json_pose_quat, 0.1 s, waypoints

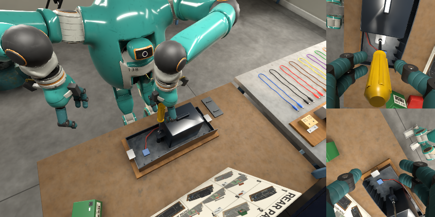R 367 -306 308, 0 0 -100, -86 51 0, 55, tips 0 -37 146, 12 35 147, -12 35 147. L 458 -60 271, -1 -2 -100, 99 12 -1, 39, tips 0 29 146, 12 -27 147, -12 -27 146. Base. Camera 706 -221 742, -47 30 -83, 47 88 6
{"right": {"position": [0.367, -0.306, 0.308], "rotation": [0.001, 0.497, -0.867, 0.002], "gripper": 0.055, "thumb": [0.000, -0.037, 0.146], "index": [0.012, 0.035, 0.147], "middle": [-0.012, 0.035, 0.147]}, "left": {"position": [0.458, -0.060, 0.271], "rotation": [0.004, 0.664, 0.747, -0.008], "gripper": 0.039, "thumb": [0.000, 0.029, 0.146], "index": [0.012, -0.027, 0.147], "middle": [-0.012, -0.027, 0.146]}, "base": [0.000, 0.000, 0.000]}

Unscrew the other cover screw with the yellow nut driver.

{"right": {"position": [0.367, -0.306, 0.309], "rotation": [0.000, 0.495, -0.869, 0.001], "gripper": 0.056}, "left": {"position": [0.458, -0.061, 0.270], "rotation": [0.003, 0.764, 0.645, -0.008], "gripper": 0.038}, "base": [-0.001, 0.000, 0.000]}
